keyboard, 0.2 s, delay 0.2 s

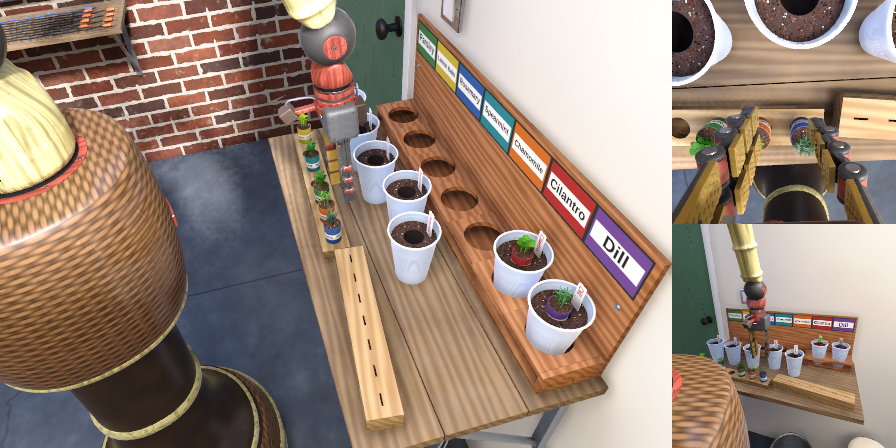R -20 583 703, 4 100 1, 24 0 -97, 44. Base. Camera 722, -4 70 71, 100 6 0

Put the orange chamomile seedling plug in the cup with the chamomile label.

> a9 f2 w6
